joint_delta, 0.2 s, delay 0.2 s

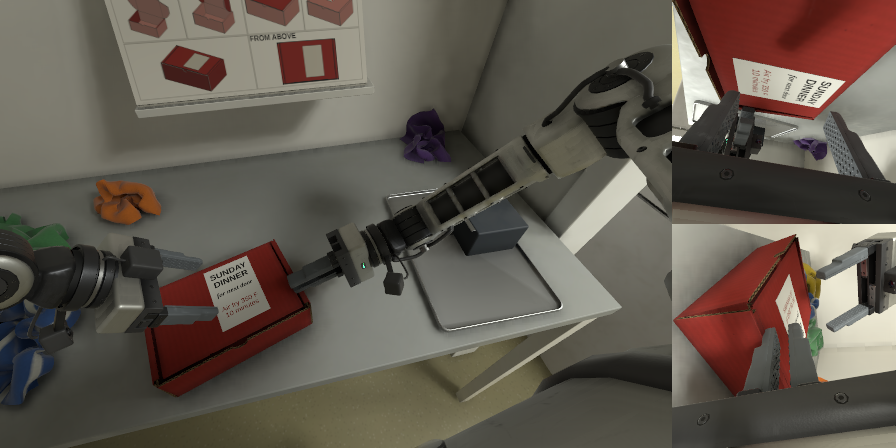R joints 87 42 -140 100 -143 -41 113, 365 -53 936, -1 97 -25, -1 25 97, 10. L joints 70 58 -90 121 84 -43 157, 384 87 972, 14 -62 -77, 99 16 5, 80. Torso joints 488. Base. Head -20 49. Camera 112 -26 1358, 62 -23 -75, -34 -94 0

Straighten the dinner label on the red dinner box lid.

R626581423576441491567549 L556624548557627392325500 B500500500
